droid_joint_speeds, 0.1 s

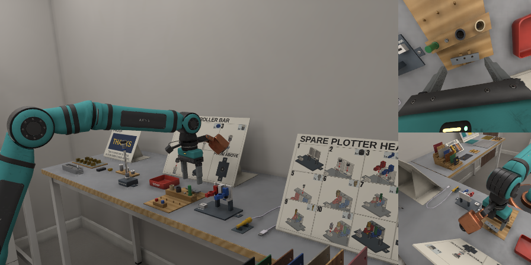R joints -5 20 81 0 78 -3, 857 73 64, 0 0 -100, -14 99 0, 89. Camera 286 -1141 491, 45 88 -18, 88 -46 -8

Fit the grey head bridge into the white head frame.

[0.00, 0.00, 0.00, 0.00, 0.00, 0.00, 0.18]
